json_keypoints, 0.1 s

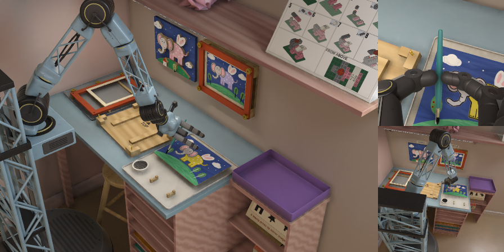R 605 -280 97, 62 15 -77, 24 -97 0, 4, tips 0 -17 158, 30 115 164, 0 10 161, -30 115 164. Base. Camera -567 -1776 1482, 52 63 -58, 77 -64 0
{"arm": {"points": [530.5, -297.8, 189.5, 602.0, -268.3, 97.0, 607.7, -291.5, 97.0], "thumb": [0.0, -17.4, 158.5], "index": [30.3, 115.3, 164.2], "middle": [0.0, 9.8, 160.6], "ring": [-30.3, 115.3, 164.2]}, "base": [0.0, 0.0, 0.000]}

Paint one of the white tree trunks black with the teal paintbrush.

{"arm": {"points": [530.3, -295.1, 186.3, 602.2, -267.3, 93.8, 607.0, -287.0, 93.9], "thumb": [0.0, -16.3, 158.1], "index": [30.3, 114.9, 164.6], "middle": [0.0, 7.7, 159.6], "ring": [-30.3, 114.9, 164.6]}, "base": [-0.1, 0.0, 0.000]}
